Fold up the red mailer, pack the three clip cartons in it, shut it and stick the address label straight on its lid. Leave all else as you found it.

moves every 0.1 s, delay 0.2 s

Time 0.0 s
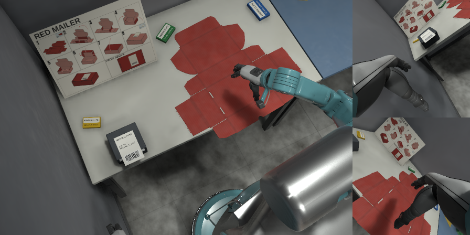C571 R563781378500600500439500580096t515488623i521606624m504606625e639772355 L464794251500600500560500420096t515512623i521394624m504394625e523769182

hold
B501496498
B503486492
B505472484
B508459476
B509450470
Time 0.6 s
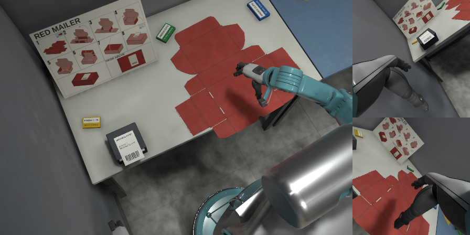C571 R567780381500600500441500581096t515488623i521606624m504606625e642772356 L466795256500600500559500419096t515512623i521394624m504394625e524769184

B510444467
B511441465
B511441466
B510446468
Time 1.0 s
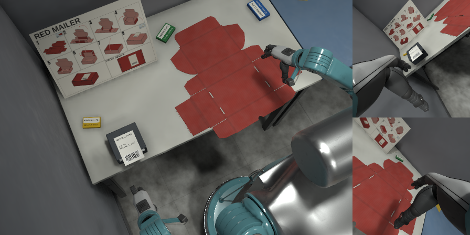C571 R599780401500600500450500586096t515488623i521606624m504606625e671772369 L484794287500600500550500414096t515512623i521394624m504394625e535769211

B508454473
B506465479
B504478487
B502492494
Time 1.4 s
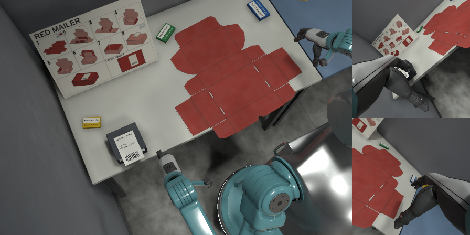C571 R623781414500600500456500590096t515488623i521606624m504606625e691772375 L500794310500600500543500410096t515512623i521394624m504394625e544769228

hold
hold
hold
hold
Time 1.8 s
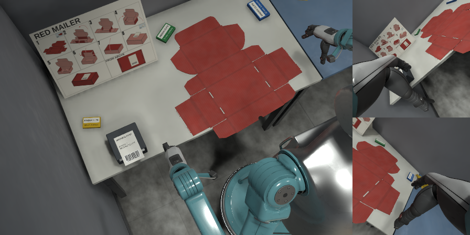C571 R628780416500600500458500591096t515488623i521606624m504606625e697772377 L503795313500600500542500409096t515512623i521394624m504394625e547769233

hold
hold
R494501509 L496499512
R488503519501500501500 L494497527
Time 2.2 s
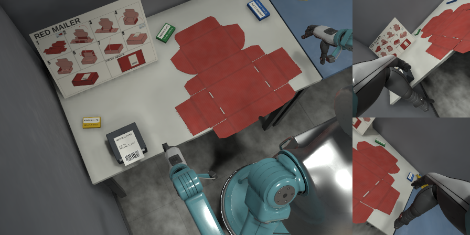C571 R628781416500600500458500591096t515488623i521606624m504606625e697772377 L503794313500600500542500409096t515512623i521394624m504394625e547769233

R481505527503499502500 L492497540501500500500
R479506529506497504500 L492496545502500501500
R480505523510496506500 L496495549505500502500
R483504517513495508500 L501494550507501504500
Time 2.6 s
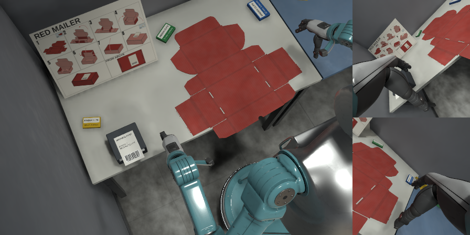C571 R622782424498600503457497590096t515488623i521606624m504606625e693772379 L501794326500600501542501409096t515512623i521394624m504394625e538772240

R485504511513495508500 L506494550510501505500
R486504508513495509500 L510495549513501505500e507518531
R486504508514495509500 L516495548515501506500
R487504508514495509500 L519495546516501507500
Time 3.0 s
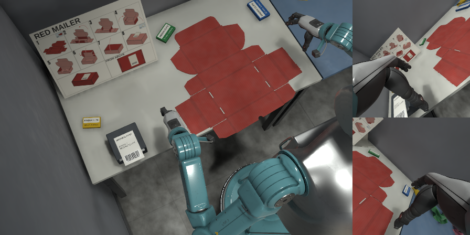C571 R614784432487597519452477585096t515488623i521606624m504606625e693773377 L501791347494599512541513410096t515512623i521394624m504394625e529777255

R487504508513495508500 L521496545517501508500
R487504507512495508500 L521497545518501508500
R488504506511495507500 L520497543517501507500
R490504506510496507500 L518497539515501506500
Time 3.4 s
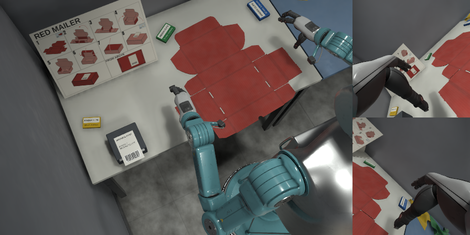C571 R608785436474590536450456575096t515488623i521606624m504606625e695777371 L509789368485593534537537415096t515512623i521394624m504394625e537785266

R491504506509497506500 L515497533513500506500e516505514
R492503505508497505500 L513498528511500505500e504502509
R493502504507497504500 L511499523509501504500e500501507
R495502503505498503500 L508499518507501503500e503501507
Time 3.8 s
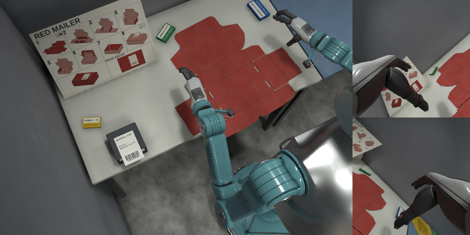C571 R603786439464581546451441565096t515488623i521606624m504606625e695779367 L516787384477582552532557424096t515512623i521394624m504394625e547789274

R498501502503499502500 L505499510e504501505
L502500503502500500500e502500501
L500500500501500500500
hold
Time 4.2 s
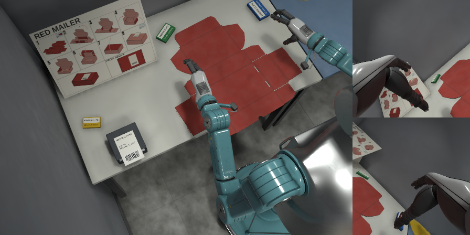C571 R602787440460577550452436559096t515488623i521606624m504606625e694780365 L519787391475577559530564429096t515512623i521394624m504394625e548789277

L500501500
R500506500e497508497 L500506500e503506501
R500514500e493519493 L499514500e506514502
R499522500499500500500e491527491 L499522500e507521502
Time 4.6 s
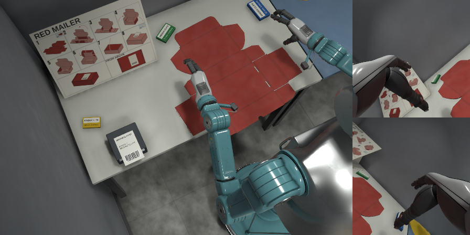C571 R602787440460576550452436559096t515488623i521606624m504606625e694780365 L519787391475577559530564429096t515512623i521394624m504394625e548789277

R499526501e491529491 L500526501e507523501
R500527500e493529491 L500526500e506523501
R501523500e494527493 L500523500e505522501
R500518500e494526495 L500519500e504521502
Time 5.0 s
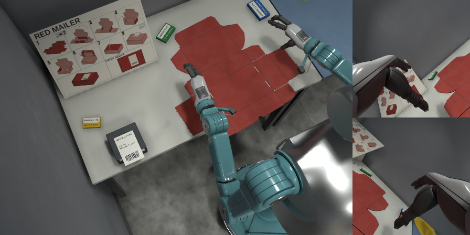C571 R601797440460577550452436560096t515488623i521606624m504606625e691790361 L519797391475577559530564429096t515512623i521394624m504394625e551797278

R500512500e494524497 L500512500e502521503
Re495515498 Le501512503
R500500499501500500500
hold
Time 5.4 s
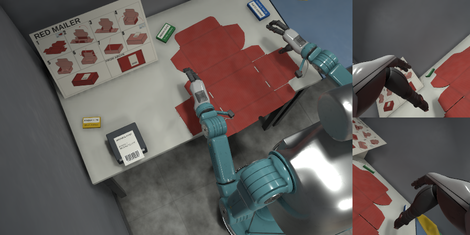C571 R602804440460577550452436560096t515488623i521606624m504606625e688801359 L519804391475577559530564429096t515512623i521394624m504394625e553806278

R500501500
L500501500
R499502503 L498502502
R497507510 L493507507e488499504
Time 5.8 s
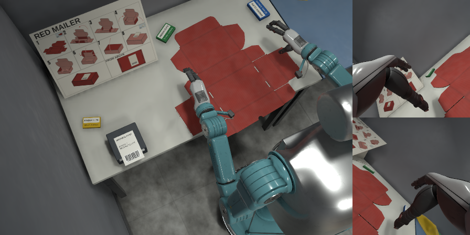C571 R602803440460576550452436559096t515488623i521606624m504606625e687802358 L519803391475577559530564429096t515512623i521394624m504394625e553807279

R494513518 L487513513e479498506
R492520522499500500500 L484520517e475497508
R492523522 L484523518e481498510
R492524520 L486524516e489499511
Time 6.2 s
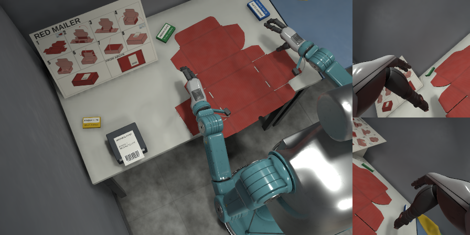C571 R600807445460577550452436560096t515488623i521606624m504606625e686802361 L515807395475577559530564429096t515512623i521394624m504394625e549806280

R493522517 L488522514
R494519514 L490519511
R495514510 L493514508
R498508505 L496508504
